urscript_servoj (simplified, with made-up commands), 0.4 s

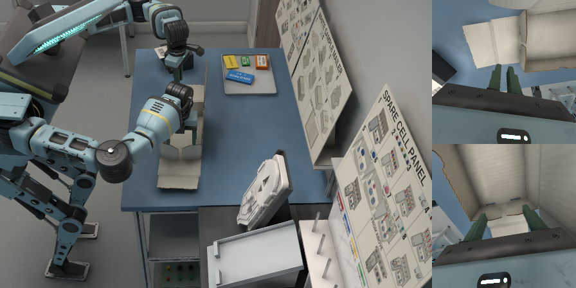R joints 119 24 -82 88 88 -97 -28, 551 -100 88, 1 1 -100, 100 3 1, 76. L joints 123 37 -78 100 93 -102 44, 517 172 139, 1 0 -100, -33 -94 0, 14. Torso joints 351. Base. Camera 680 -1309 1318, -1 70 -72, 100 4 3
right: servoj([2.0784, 0.4253, -1.4252, 1.5440, 1.5325, -1.6903, -0.4895])
right: rq_move(78)
left: servoj([2.1454, 0.6441, -1.3650, 1.7462, 1.6309, -1.7817, 0.7724])
left: rq_move(224)
set_torso([0.351])
set_base([0.000, 0.000, 0.0000])

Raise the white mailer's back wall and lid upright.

right: servoj([2.0595, 0.4247, -1.4344, 1.5383, 1.5273, -1.6740, -0.4949])
right: rq_move(77)
left: servoj([2.1398, 0.7328, -1.3584, 1.6607, 1.5998, -1.8050, 0.9263])
